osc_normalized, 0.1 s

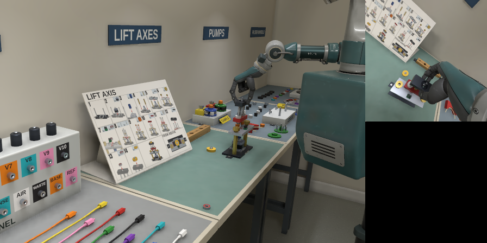R 572 -172 209, -5 4 -100, 90 44 -3, 30, tips 15 23 125, 24 68 126, 6 68 126, -10 43 56, -22 42 51. Base. Camera -406 837 504, 77 -57 -27, -58 -81 5

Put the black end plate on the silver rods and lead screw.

[0.000, 0.000, 0.000, 0.000, 0.000, 0.000, 0.17, 0.000, 0.000, 0.000, 0.000, 0.000, 0.000, 0.000, 0.000, 0.000, 0.000, 0.000, 0.019, -0.003, -0.010, 0.022, 0.000, 0.000, 0.000]
